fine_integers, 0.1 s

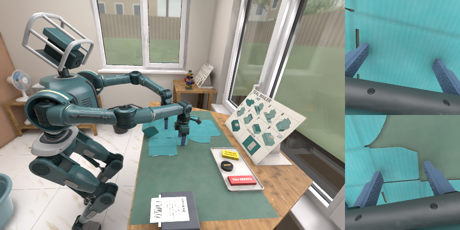R 624 -138 805, -1 6 -100, 4 -100 -6, 70. L 553 78 795, 1 0 -100, -5 -100 0, 109. Base. Camera 460 -865 1329, 13 89 -44, 99 -13 3
62415,-13827,80527,-30780,-595,154,7001,55332,7783,79478,31401,-845,87,10938,0,0,0

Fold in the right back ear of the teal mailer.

62631,-13767,79328,-30781,-596,167,7059,55134,7901,77779,31408,-1018,-113,11000,-17,-4,0
